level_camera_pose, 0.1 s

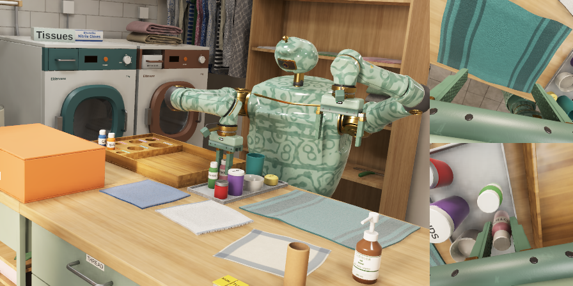R 66 487 1737, 0 100 0, -73 0 69, 29. L 378 311 1528, 0 100 -1, -84 1 55, 110. Base. Camera 545, 2 22 97, 100 -8 0
R516622684500600500427500569029 L594578632500600499416501555110 B500500500

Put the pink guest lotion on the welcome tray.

R516614684500600500427500569027
